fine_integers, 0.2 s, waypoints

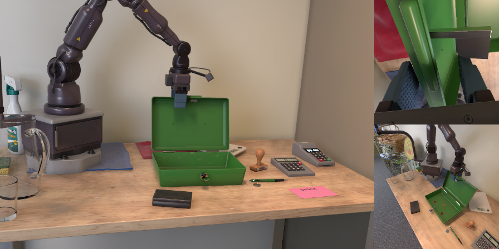R 260 271 217, -5 3 -100, 76 -65 -6, 52. Camera 1131 -851 466, -58 78 -22, 80 60 5
25993,27133,21707,-28097,-12888,414,5203

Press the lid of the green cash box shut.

27744,25743,21307,-28118,-12818,398,5203
